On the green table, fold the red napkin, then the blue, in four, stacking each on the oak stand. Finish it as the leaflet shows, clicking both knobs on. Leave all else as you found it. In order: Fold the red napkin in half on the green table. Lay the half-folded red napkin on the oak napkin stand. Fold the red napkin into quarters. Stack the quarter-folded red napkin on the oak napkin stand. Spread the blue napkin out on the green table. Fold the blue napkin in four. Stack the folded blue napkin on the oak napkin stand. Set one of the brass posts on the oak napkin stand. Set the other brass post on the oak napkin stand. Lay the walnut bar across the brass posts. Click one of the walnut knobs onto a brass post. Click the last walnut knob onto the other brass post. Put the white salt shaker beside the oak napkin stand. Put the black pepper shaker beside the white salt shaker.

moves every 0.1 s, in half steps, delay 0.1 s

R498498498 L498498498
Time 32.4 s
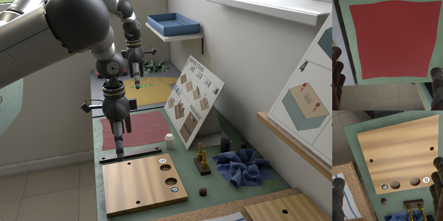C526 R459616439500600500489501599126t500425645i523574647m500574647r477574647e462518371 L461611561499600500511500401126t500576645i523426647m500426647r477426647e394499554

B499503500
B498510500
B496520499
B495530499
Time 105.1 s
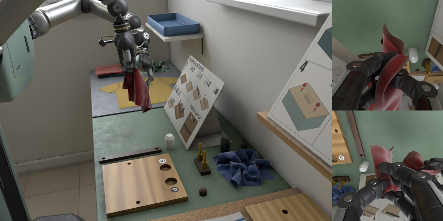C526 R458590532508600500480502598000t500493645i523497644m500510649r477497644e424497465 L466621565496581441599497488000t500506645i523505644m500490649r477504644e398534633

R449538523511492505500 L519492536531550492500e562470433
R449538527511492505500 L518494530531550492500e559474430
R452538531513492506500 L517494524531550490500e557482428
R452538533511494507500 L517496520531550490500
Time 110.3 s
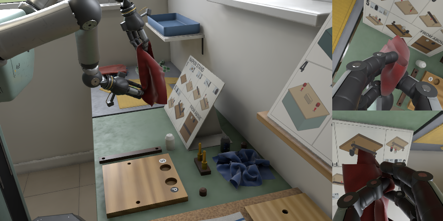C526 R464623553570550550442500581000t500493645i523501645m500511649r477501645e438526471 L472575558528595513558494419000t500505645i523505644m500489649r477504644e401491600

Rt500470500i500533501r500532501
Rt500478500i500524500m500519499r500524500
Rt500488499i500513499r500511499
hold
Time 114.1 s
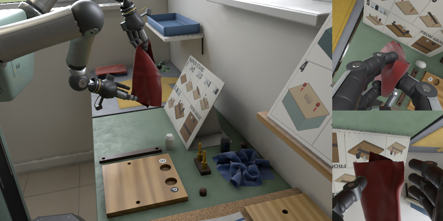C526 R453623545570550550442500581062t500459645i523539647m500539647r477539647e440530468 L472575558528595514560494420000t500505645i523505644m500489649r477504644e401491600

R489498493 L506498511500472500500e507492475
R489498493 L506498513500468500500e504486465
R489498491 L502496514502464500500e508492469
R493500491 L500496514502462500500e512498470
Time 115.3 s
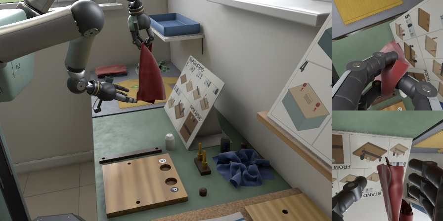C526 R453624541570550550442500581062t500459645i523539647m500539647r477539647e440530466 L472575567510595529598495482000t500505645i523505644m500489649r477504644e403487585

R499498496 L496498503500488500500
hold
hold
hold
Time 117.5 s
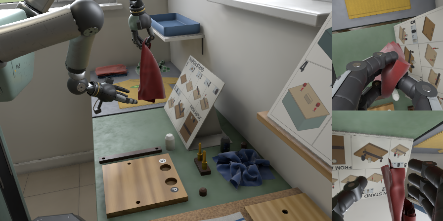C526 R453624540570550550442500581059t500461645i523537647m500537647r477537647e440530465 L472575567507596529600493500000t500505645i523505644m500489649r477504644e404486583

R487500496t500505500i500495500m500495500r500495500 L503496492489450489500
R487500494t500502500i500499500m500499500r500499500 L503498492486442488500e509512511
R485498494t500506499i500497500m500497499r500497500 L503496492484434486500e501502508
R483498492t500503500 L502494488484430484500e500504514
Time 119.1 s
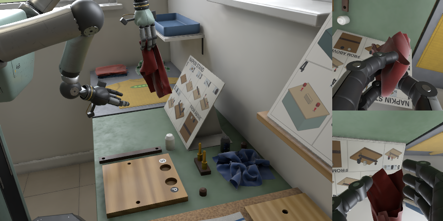C526 R445626538567550555436500577044t500468645i523530647m500530646r477530647e439528469 L476574557506600502452501588000t500505644i523505644m500489649r477504644e406493593

R493502507500494500500e482466518 L498498486488434502500e506508501
R495500505500494500500e484470518 L500498486490442503500e504506501
R494500503500494500500e488478514 L498496488492454501500
R496498503500496500500e491484509 L499498490494462501500
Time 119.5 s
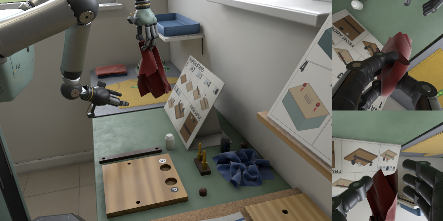C526 R444627540564550558433500574044t500468645i523530647m500530646r477530647e436522473 L476573554504600496416506554000t500505644i523505644m500489649r477504644e407494594

R494498503e495492505 L497498492496470501500
R494498503500498500500e498496500 L497498494496478501500
Re500496498 L497498496
L497498496500498500500
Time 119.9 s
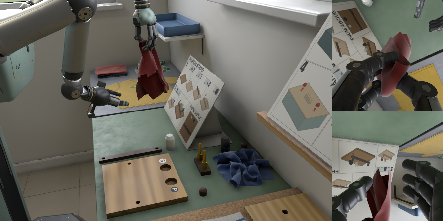C526 R444627541563550559431500573044t500468645i523530647m500530646r477530647e435520473 L476573553505600493406507533000t500505644i523505644m500489649r477504644e407496596

hold
L497498496500500500500
L498498498
hold
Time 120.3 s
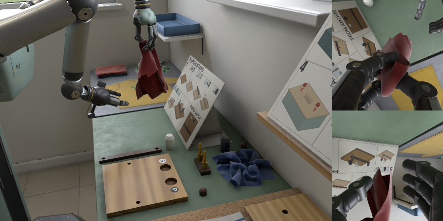C526 R444627541563550560431500572044t500468645i523530647m500530646r477530647e436521473 L476573553505600493405507532000t500505644i523505644m500489649r477504644e407496596

hold
hold
hold
hold
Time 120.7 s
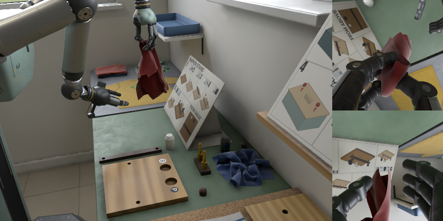C526 R444627541563550560431500572044t500468645i523530647m500530646r477530647e436521473 L476573553505600493405507532000t500505644i523505644m500489649r477504644e407496596

hold
hold
hold
hold
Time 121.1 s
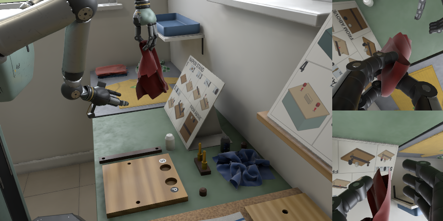C526 R444627541563550560431500572044t500468645i523530647m500530646r477530647e436521473 L476573553505600493405507532000t500505644i523505644m500489649r477504644e407496596

hold
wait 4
R507498509t500503500i500496500m500497500r500496500e503502492
R517498522t500502500i500499500m500499500r500499500e510512483
R526498531t500506499i500497499m500498500r500497499e515520476
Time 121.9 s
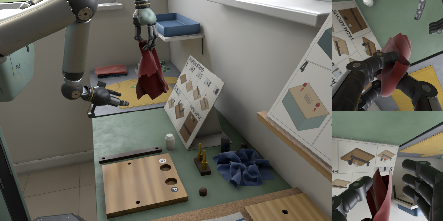C526 R444627541563550560431500572043t500469645i523530647m500530646r477530647e436521472 L476573553505600493405507532000t500505644i523505644m500489649r477504644e407496596

R533498534t500502500i500498500m500498500r500498500e513520478
R535498538t500502500m500499500r500498500e509518489
R533496538t500505499i500496500m500497500r500496500e507518491
R533496534t500499500i500500501m500501500r500500501e509522489
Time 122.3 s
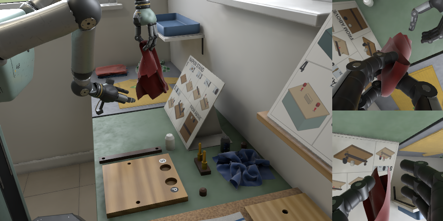C526 R452627549563550559431500573038t500472644i523527646m500528646r477527647e439526468 L476573553505600493405507532000t500505644i523505644m500489649r477504644e407496596

R530498530t500503500i500498500m500498500r500498500e505516495
R523498523t500498501i500501500m500499500r500501500e502508502
R516498516t500499501
R507496507
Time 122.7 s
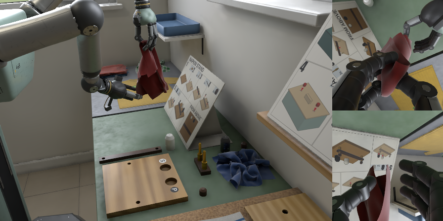C526 R459627556563550559431500572035t500474644i523525647m500526646r477525647e440530467 L476573553505600493405507532000t500505644i523505644m500489649r477504644e407496596

R500496502
hold
hold
Rt500503500i500497500m500498501r500497500
Rt500505500i500495500m500496501r500495500
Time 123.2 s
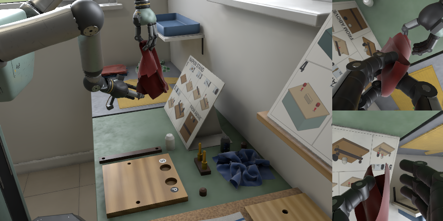C526 R460627557563550560431500572036t500472645i523526647m500526646r477526647e440530467 L476573553505600493405507532000t500505644i523505644m500489649r477504644e407496596

Rt500505500i500495500m500495500r500495500
Rt500505500i500495500m500494500r500495500
Rt500505500i500495500m500494500r500495500
Rt500505500i500495500m500495500r500495500
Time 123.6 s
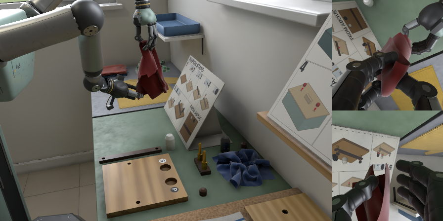C526 R460627557563550560431500572025t500478645i523520647m500520647r477520647e440530467 L476573553505600493405507532000t500505644i523505644m500489649r477504644e407496596

Rt500505500i500495500m500494500r500495500
Rt500505500i500495500m500494500r500495500
Rt500505500i500495500m500494500r500495500
Rt500505500i500495500m500494500r500495500
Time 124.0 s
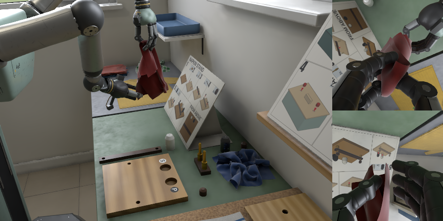C526 R460627557563550560431500572012t500483645i523514647m500513647r477515647e440530467 L476573553505600493405507532000t500505644i523505644m500489649r477504644e407496596

Rt500505500i500495500m500494500r500495500
Rt500505500i500495500m500494500r500495500
Rt500505500i500494500m500495500r500494500
Rt500505500i500495500r500494500
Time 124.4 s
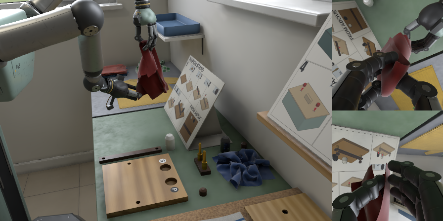C526 R460627557563550560431500572000t500489645i523509647m500507647r477509647e440530467 L476573553505600493405507532000t500505644i523505644m500489649r477504644e407496596

Rt500506500i500494500m500494499r500494500
R500500500t500507500i500494500m500493499r500494500
Rt500504498i500497499m500496498r500498499
Rt500509496i500497498m500492497r500497498
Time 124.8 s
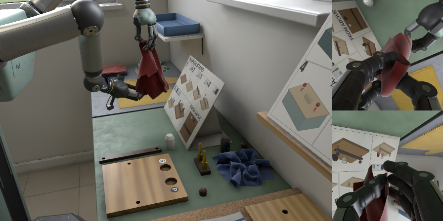C526 R460627557563550560431500572000t500490647i523502647m500507649r477502647e440530467 L476573553505600493405507532000t500505644i523505644m500489649r477504644e407496596

Rt500513494i500495498m500489496r500495498
Rt500515493i500495498m500487495r500494498
hold
hold
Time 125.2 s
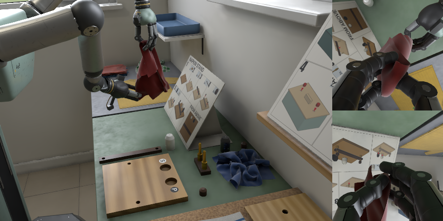C526 R460627557563550560431500572000t500492646i523497645m500509649r477497645e440530467 L476573553505600493405507532000t500505644i523505644m500489649r477504644e407496596

R500496500
hold
R498498498
hold
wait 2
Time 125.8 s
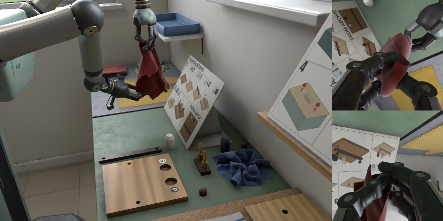C526 R460627557563550560431500572000t500493645i523496644m500509649r477496644e440530467 L476573553505600493405507532000t500505644i523505644m500489649r477504644e407496596

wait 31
R496492486494496499500e504498481 L497504506500510498500
R495486474488492498500e507496461 L494510517499520494500
R491480463479490497500 L493514527501532492500
R490474453473488495500 L493518535501540490500
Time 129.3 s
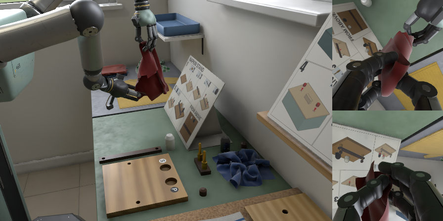C526 R460626554561554559428505570000t500493645i523496644m500509649r477496644e441529463 L476575555507599492409509541000t500505644i523505644m500489649r477504644e406496599

R486468443467484494500 L492524543500550488500
R488464439463482493500e473422481 L488530548500558486500
R490456443461480493500 L488534544500560486500e480530559
R495450450459480491500 L486538534500558484500
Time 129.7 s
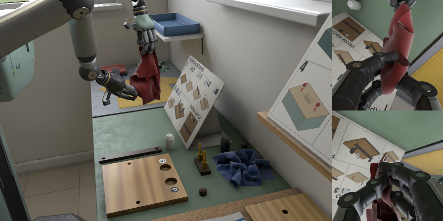C526 R457619542557565551421525556000t500493645i523496644m500509649r477496644e437516457 L474581565512599488434517573000t500505644i523505644m500489649r477504644e401498609

R501438460456474490500 L485538522501554480500
R506428469454466490500 L483534512501546474500e472544562
R512418480452462490500 L482532504500542472500e472550560
R515412490454462490500 L482534500500540472500
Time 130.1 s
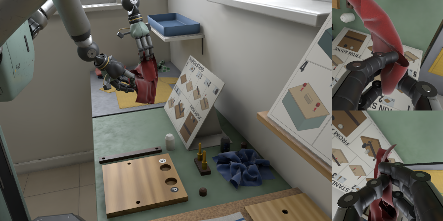C526 R458605534552576540415545526000t500494645i523496644m500509650r477496644e427498453 L472589569522596482469524592000t500505644i523505644m500489649r477504644e395506623

R516410496454462488500e440438504 L481534496501538474500
R516410500456462490500e441444514 L481536494501538474500
R518410500456464490500e442452520 L481536492501538474500e470556544
R518412498458464489500e445460523 L481536490501538474500e470562544
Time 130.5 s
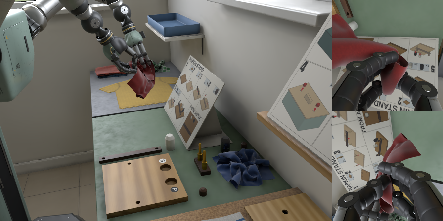C526 R462586533548583527417553484000t500494645i523496644m500509650r477496644e414484453 L468597569535590474503527596000t500505644i523505644m500489649r477504644e388515633

R514422498462466491500 L483532492501534476500
R512432496466472490500e469480522 L485526492499530478500
R508448497473478493500e488494518 L487522494500522484500
R508462497481484494500 L489518495501516490500
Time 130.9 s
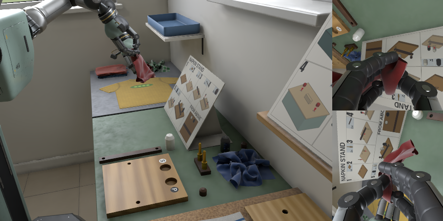C526 R465571533549586515428550452000t500494645i523496644m500509650r477496645e404477457 L465604567542583464530524592000t500505644i523505644m500489649r477504644e382526641

R503480496492492497500 L496508497501510494500e493520509
R499492496
hold
hold
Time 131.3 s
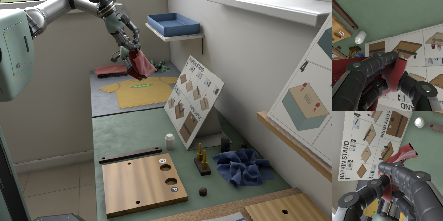C526 R466567533550586512432548445000t500494645i523496644m500509650r477496645e402476459 L465606567543582462537522590000t500505644i523505644m500489649r477504644e380530643

R498498498 Lt500493496i500498500m500512495r500498500
Lt500506499i500485502m500500497r500485502
Lt500521501i500472503m500486498r500476503
Lt500527501i500470502m500484498r500473502
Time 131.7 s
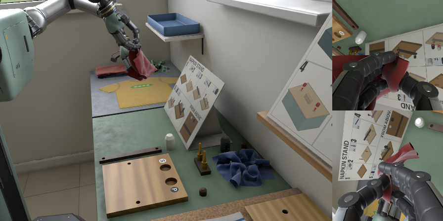C526 R466567533550586512432548445000t500494645i523496644m500509650r477496645e402476459 L465606567543582462537522590000t500507644i523498645m500489648r477497645e379530643

Lt500523501i500480501m500482499
Li500486500r500485500
hold
hold
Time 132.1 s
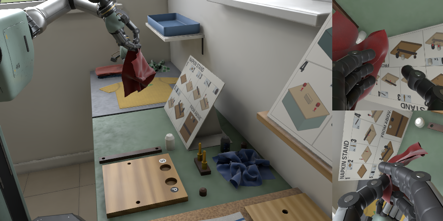C526 R466567533550586512432548445000t500494645i523496644m500509650r477496645e402476459 L465606567543582462537522590043t500531645i523472647m500470646r477473647e379530643

Lt500501500
hold
hold
L497496496
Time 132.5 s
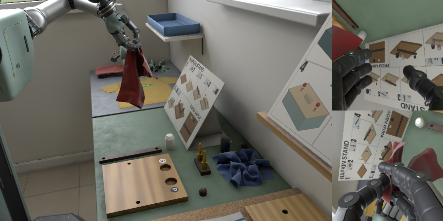C526 R466567533550586512432548445000t500494645i523496644m500509650r477496645e402476459 L465606567543582462537522590046t500533645i523469647m500469646r477469647e379530643

R497496496
L498496498
R497496496 L494500499500502498500
R500492498498498498500 L488504502499504492500
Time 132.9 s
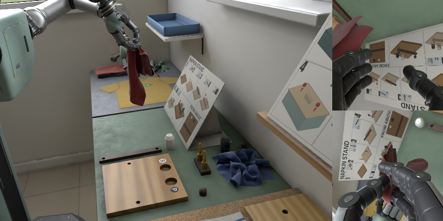C526 R466567532550586512431548445000t500494645i523496644m500509650r477496645e402476459 L465605567543582462537522590046t500533645i523469647m500469646r477469647e379530643

R502486498497496496500 L478510503498508486500
R503482496497494496500 L471510506499512480500e451548525
R505476493495492495500 L463512509499514476500e435560527
R505472493495490495500e507502491 L459516509498516472500
